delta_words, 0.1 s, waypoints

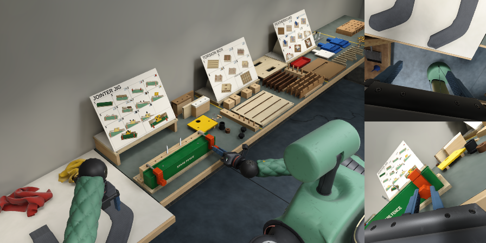R 144 1213 1466, -70 -3 72, 61 50 62, 26. L -301 991 847, 0 100 0, 72 0 70, 110. Base. Camera 1264, -2 58 82, 100 3 0

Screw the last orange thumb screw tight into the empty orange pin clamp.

R near 1 tipaway 1 tipright 1 open 14 L right 0 tipaway 0 B500500500
